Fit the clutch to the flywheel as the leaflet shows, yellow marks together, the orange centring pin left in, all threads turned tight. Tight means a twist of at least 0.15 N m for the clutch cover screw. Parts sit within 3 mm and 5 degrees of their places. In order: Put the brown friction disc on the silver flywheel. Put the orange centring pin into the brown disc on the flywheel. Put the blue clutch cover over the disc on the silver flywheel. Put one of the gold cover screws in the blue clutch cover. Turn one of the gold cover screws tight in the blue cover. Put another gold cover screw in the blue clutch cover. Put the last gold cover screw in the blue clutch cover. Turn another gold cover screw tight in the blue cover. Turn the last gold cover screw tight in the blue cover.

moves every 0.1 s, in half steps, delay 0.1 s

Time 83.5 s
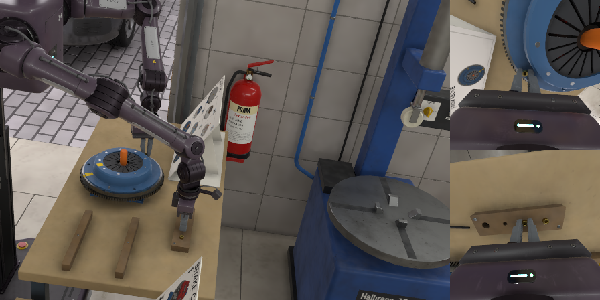C530 R507771582500600500494500400011e444660571 L466760664500600500402500482010e450645721

L498500502500606500500e502500494
L498500502500606500500
L498500502500604500500
L498500502500588500500
L498500502500566500510
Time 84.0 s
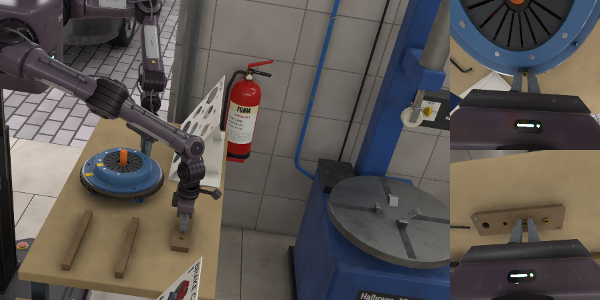C530 R507771582500600500494500400011e444660571 L466760664500600500433500575010e451642719

L498500502500538500506
hold
hold
hold
L500500500
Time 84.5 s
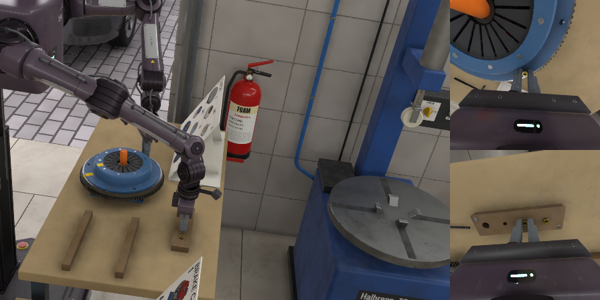C530 R507771582500600500494500400011e444660571 L466760664500600500460500592016e451639717

hold
hold
hold
R496492500 L500490504500486500500
R496482500 L502482506500472500500
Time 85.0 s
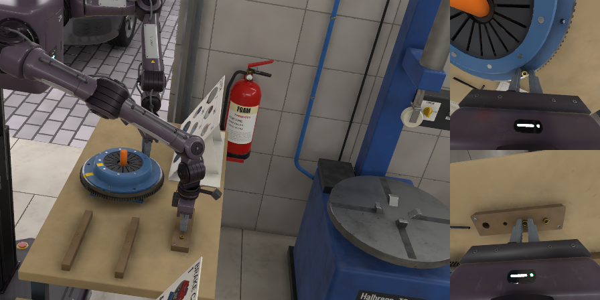C530 R507771582500600500494500400011e444660571 L466759664499600500456500590016e451639718

R492462502500496500500 L500486504500480500500
R486444505500488500500 L498494502500486500500
R471432515502468502500 L498498500500456500500
R453430526500446502500 L496498500500418500500
R438434539500426502500e488450462 L496498502500402498500
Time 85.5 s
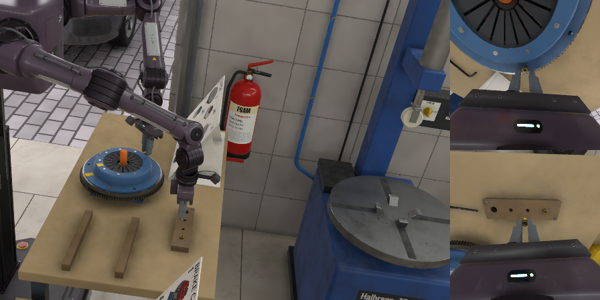C530 R503758584500600500512500401011e443650563 L467757665499600500429499571016e451640720

R424442545500412502500 L498500502500400498500
R414460546500408500500 L498500500500400500500
R408478546500406500500 L498500500500398500500
R402492546500406502500e491478486 L500498500500398500500
R400498546500406502500e496494492 L498498500500400500500
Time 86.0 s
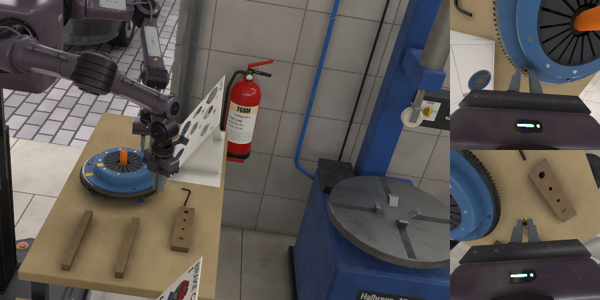C530 R481747597500600500583500444011e439635553 L467757665500600500402500481016e449648725

R398500544500406502500 L498500500500400500500
R398498544500406502500e502498506 L498500500500398500500
R400498546500406500500e504506508 L498500502502398500500
R400500546500406500500e506518506 L498498502502400500500
R402500548500406502500e513518519 L498498500500400500500
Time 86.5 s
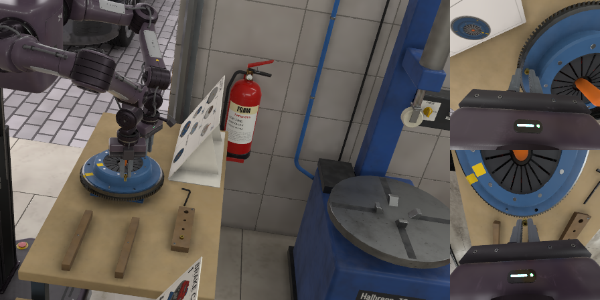C530 R453747610500600499595500532011e438634552 L467757665500600500461500408016e447655728

R406500552500408502500e522502545 L500500498500400500500
R417502563500408500500e529498569 L498500500500400500500
R429504575500406500500 L498498500500398500500
R435506581500408500500 L498500502500398500500
R439510581500412500500 L498500500500400500500e502502496
